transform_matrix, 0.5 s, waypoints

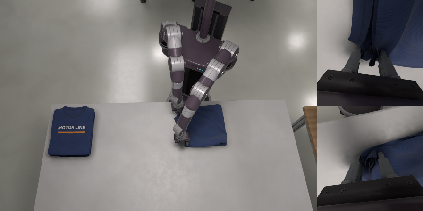R 342 38 18, -8 16 -98, -43 89 18, 40. L 547 146 20, -1 19 -98, -43 89 17, 44. Base. Camera 1096 236 1732, -39 -19 -90, -43 90 -1
right matrix: -0.900 -0.428 -0.082 0.342 -0.436 0.886 0.160 0.038 0.004 0.180 -0.984 0.018; gripper: 0.040
left matrix: -0.902 -0.432 -0.005 0.547 -0.425 0.886 0.185 0.146 -0.075 0.169 -0.983 0.020; gripper: 0.044
base: 0.000 0.000 0.000

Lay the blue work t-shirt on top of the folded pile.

right matrix: -0.900 -0.422 -0.104 0.340 -0.435 0.877 0.203 0.043 0.005 0.228 -0.974 0.017; gripper: 0.031
left matrix: -0.903 -0.429 -0.020 0.544 -0.422 0.878 0.226 0.151 -0.079 0.212 -0.974 0.019; gripper: 0.034
